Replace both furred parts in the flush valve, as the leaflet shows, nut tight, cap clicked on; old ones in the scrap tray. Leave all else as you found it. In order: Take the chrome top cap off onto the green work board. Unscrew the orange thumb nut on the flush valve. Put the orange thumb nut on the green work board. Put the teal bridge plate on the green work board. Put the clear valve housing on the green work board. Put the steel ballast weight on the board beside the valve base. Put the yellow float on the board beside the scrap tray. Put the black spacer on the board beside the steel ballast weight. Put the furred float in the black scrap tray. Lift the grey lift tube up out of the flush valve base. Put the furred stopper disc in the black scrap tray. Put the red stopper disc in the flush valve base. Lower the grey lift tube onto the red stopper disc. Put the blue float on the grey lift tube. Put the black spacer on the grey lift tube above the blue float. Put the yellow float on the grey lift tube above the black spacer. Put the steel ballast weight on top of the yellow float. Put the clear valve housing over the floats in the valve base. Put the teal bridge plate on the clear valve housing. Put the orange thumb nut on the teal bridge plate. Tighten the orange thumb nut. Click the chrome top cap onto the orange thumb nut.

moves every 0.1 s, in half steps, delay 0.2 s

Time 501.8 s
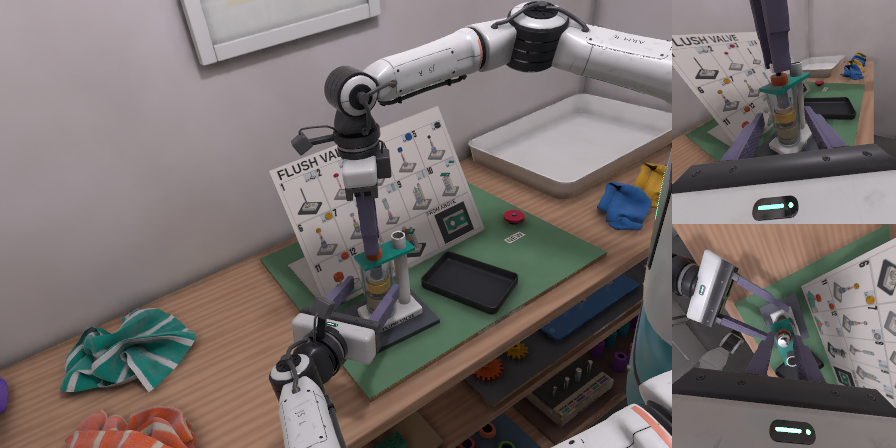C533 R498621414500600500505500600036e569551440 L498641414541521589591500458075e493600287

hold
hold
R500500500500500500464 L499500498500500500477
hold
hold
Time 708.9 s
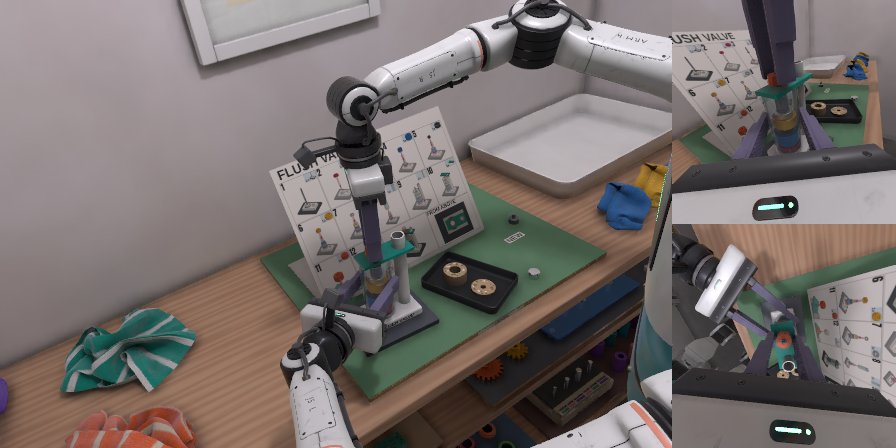C533 R498624414500600500468500595037e569550439 L499641416541520589591500458056e493602290

R498500501500396500500
R498502501499396498500
R498502501499396498500
R498502501500396500500
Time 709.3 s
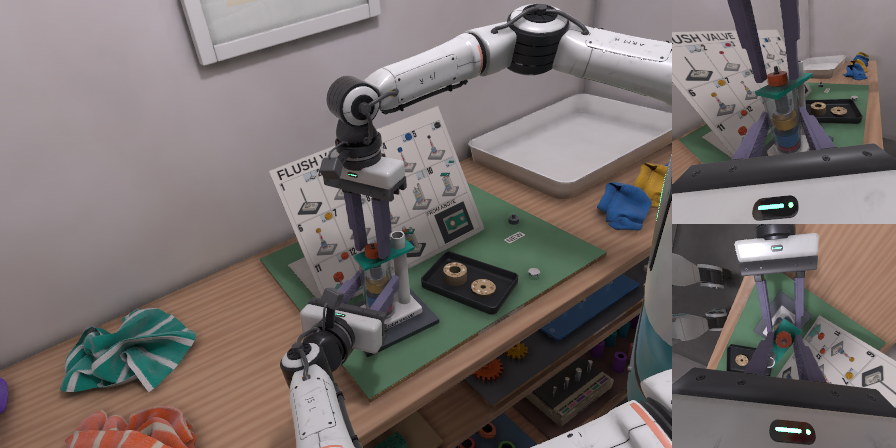C533 R498624414500600500410500544037e568553440 L499641416541520589591500458056e493602290

R501502502500396500500e503500503
R501502502500396500500
R498500501500396500500
R498502501500396500500
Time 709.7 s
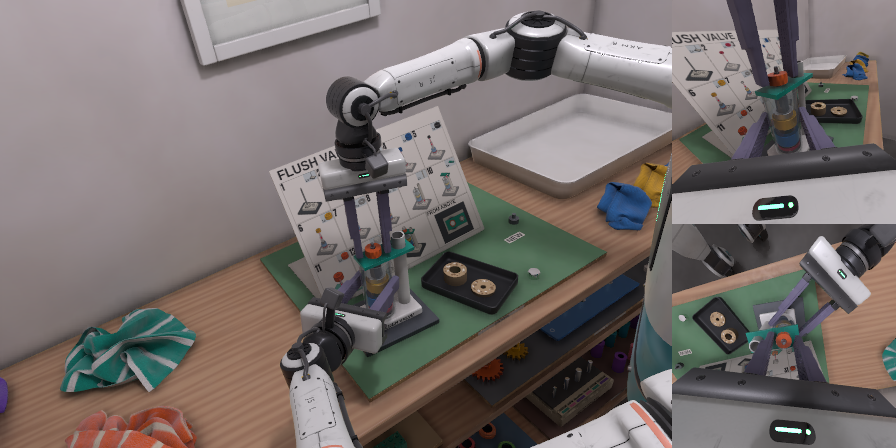C533 R498624414500600500405500467037e569554440 L499641416541520589591500458056e493602290

R498502501500396500500
R498502501499396498500
R498502501499396498500
R498502501500402500500
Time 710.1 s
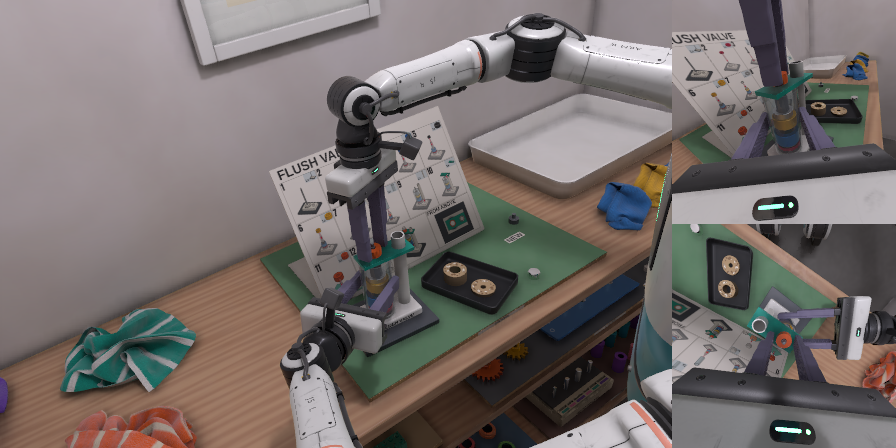C533 R498624414500600500457500410037e568557441 L499641416541520589591500458056e493602290

R499502502500438500500
hold
R498502501500498500500
R498500501500500500485
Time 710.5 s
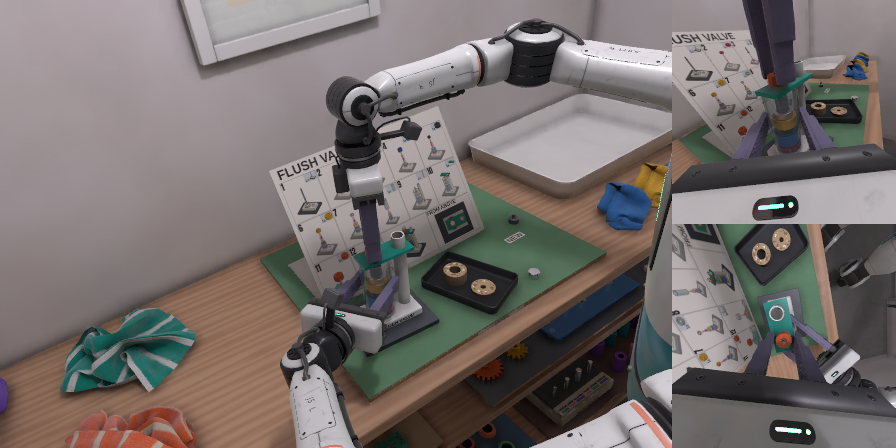C533 R498624414500600500512500401037e568558441 L499641416541520589591500458056e493602290

hold
hold
R500502500
hold
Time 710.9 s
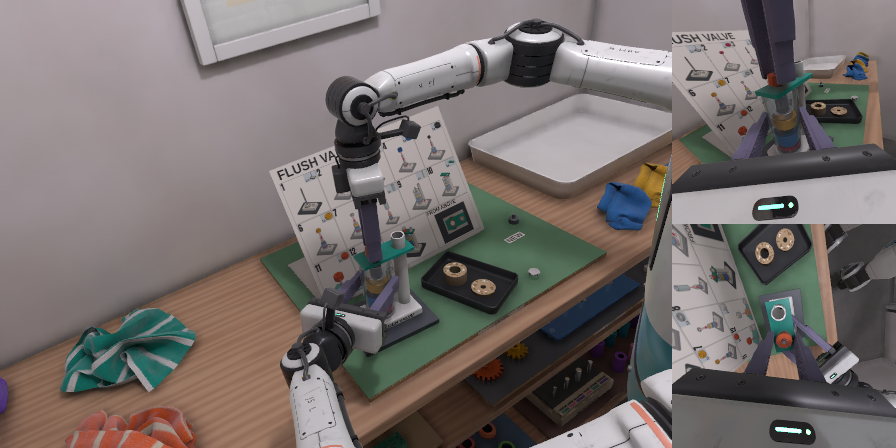C533 R498624414500600500512500401029e568558441 L499641416541520589591500458056e493602290

hold
R498502501500508500500
R498502501500544500494
R498502501500582500500
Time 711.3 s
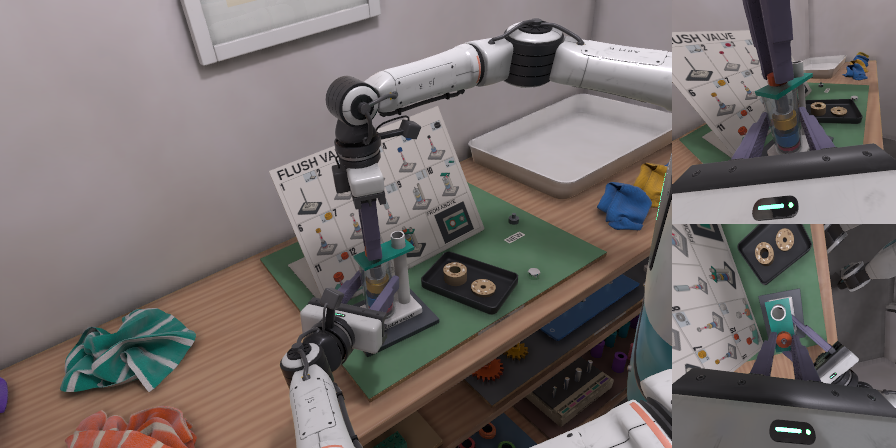C533 R498624414500600500510500400027e568558441 L499641416541520589591500458056e493602290

R500502500500600500500e502488499
R500502500500604500500
R500502500500604500500
R500502500500604500500
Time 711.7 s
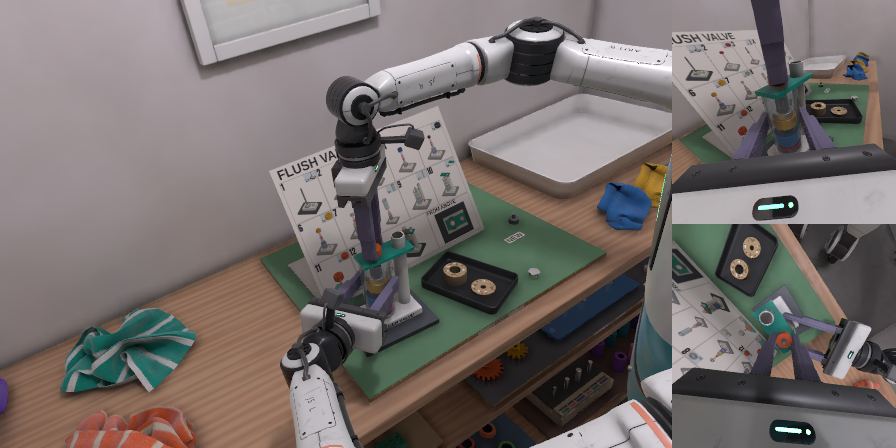C533 R498624414500600500452500412027e568556441 L499641416541520589591500458056e493602290

R498502501499604498500
R498502501499604498500
R498502501500604500500
R498502501500604500500e501484496
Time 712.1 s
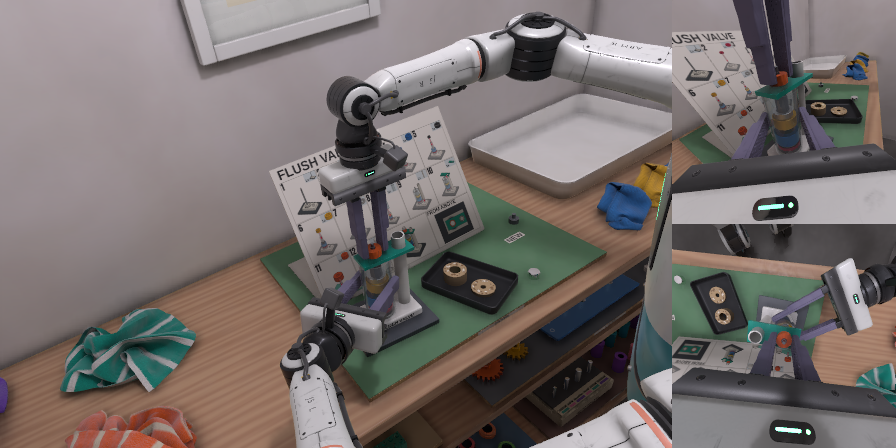C533 R498624414500600500404500472027e568555440 L499641416541520589591500458056e493602290

R498502501499606498500
R498502499499606498500
R498502501499604498500
R498502501499604498500
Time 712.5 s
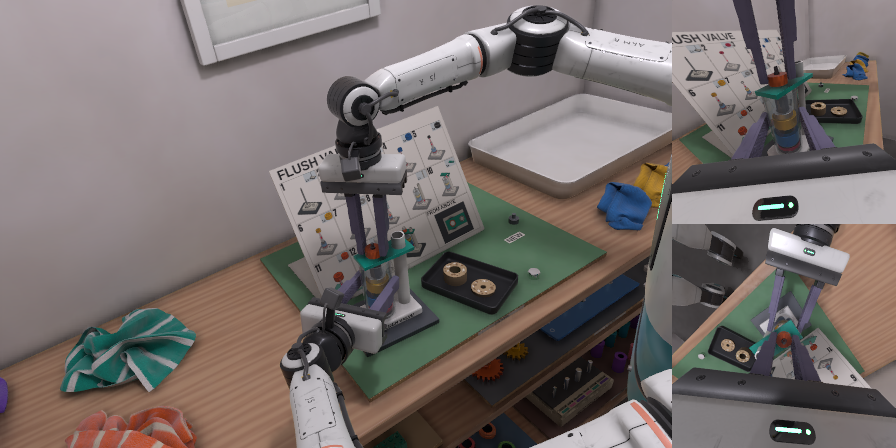C533 R498624414500600500413500549027e569552440 L499641416541520589591500458056e493602290

R498502501499604498500
R498502501498604501500
R498502501498604501500
R498502501498604499500
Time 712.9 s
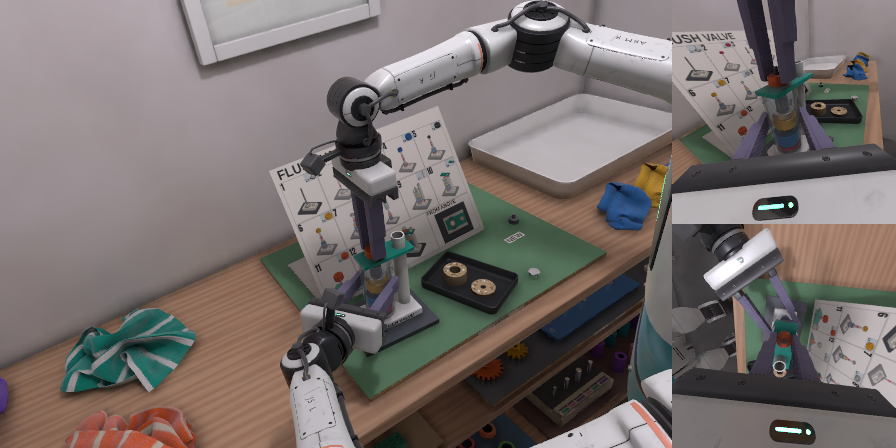C533 R498624414500600501473499596027e569550439 L499641416541520589591500458056e493602290

R498502501498604499500e500484492
R498502501498604501500
R498502501500604500500
R498502501500604500500
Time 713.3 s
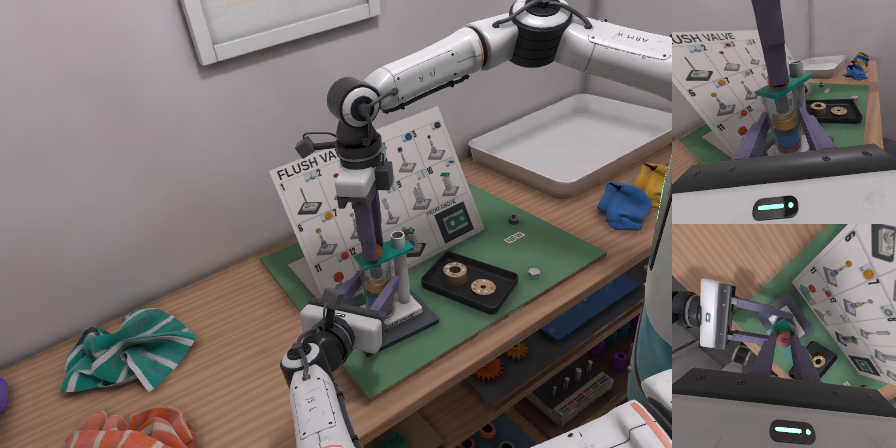C533 R498624414500600500549500587027e569547437 L499641416541520589591500458056e493602290

R498502501498604501500
R498502501498604501500
R498502501500604500500
R498502501500604500500
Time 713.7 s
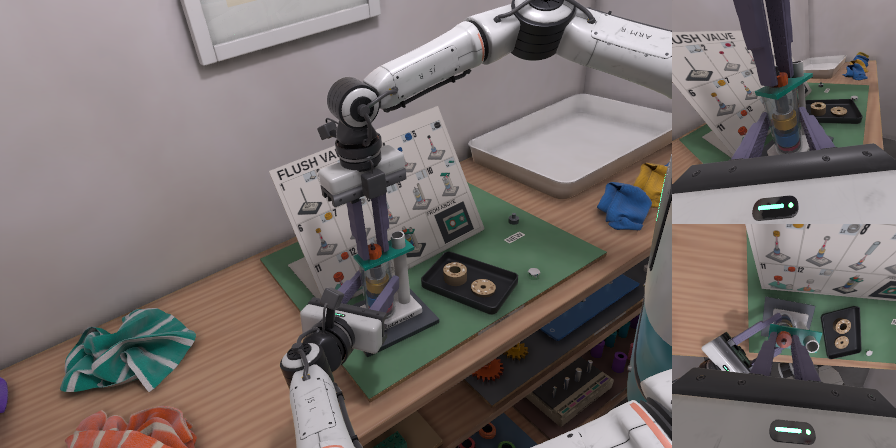C533 R498624414500600500599500517027e569544436 L499641416541520589591500458056e493602290

R498502501498604501500
R498502501500604500500
R498502501500604500500e500480484
R498502501500598500500
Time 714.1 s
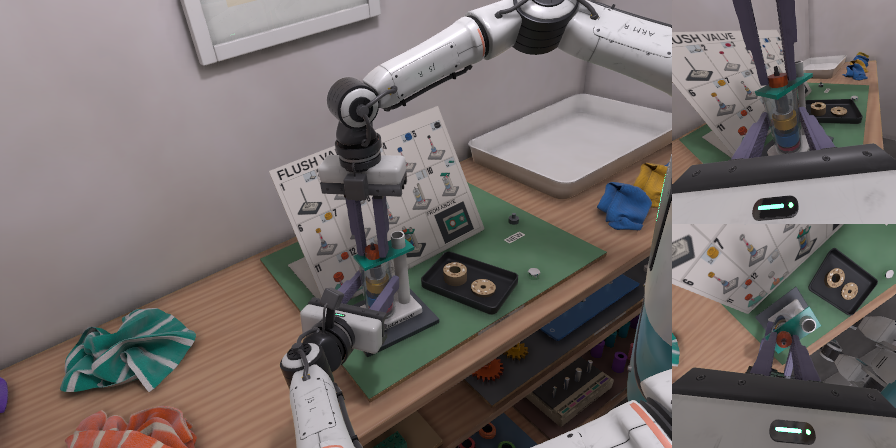C533 R498625414500600500582500442027e569541434 L499641416541520589591500458056e493602290

R498502501500562500500
hold
hold
hold
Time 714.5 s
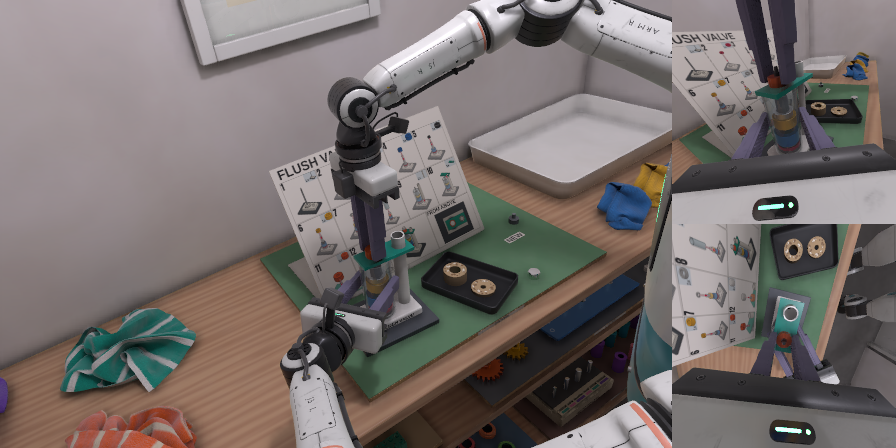C533 R498625414500600500547500411027e569539432 L499641416541520589591500458056e493602290

hold
R498502501500500500510
hold
hold
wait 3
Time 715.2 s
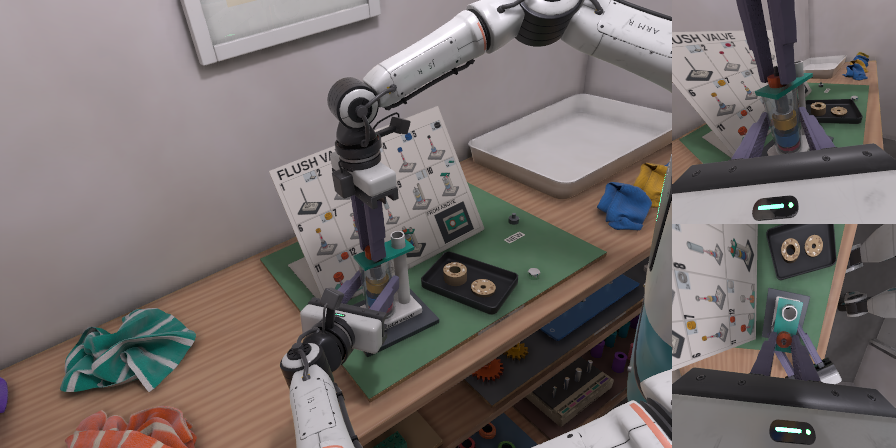C533 R498625414500600500547500411037e569539432 L499641416541520589591500458056e493602290

R499502502500492500500
R499502502500456500500
R501502502500418500500
R501502502500400500500
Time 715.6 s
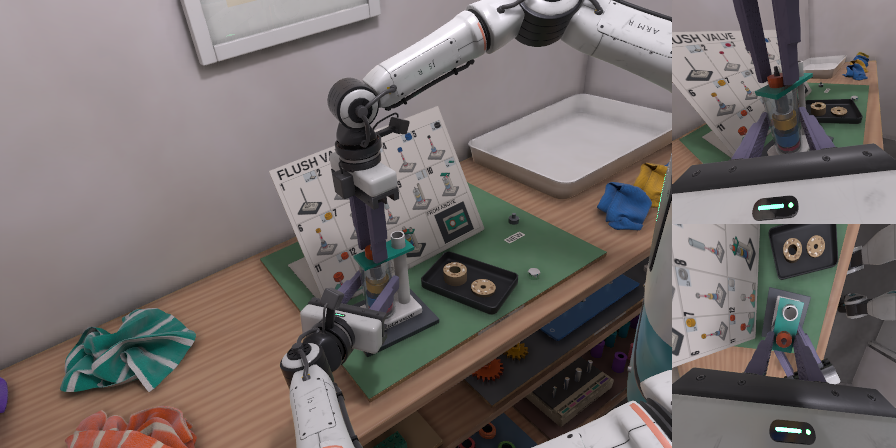C533 R498625414500600500565500424037e569540432 L499641416541520589591500458056e493602290

R498500501500396500500
R498500501500396500500
R498502501500396500500
R499502502500396500500
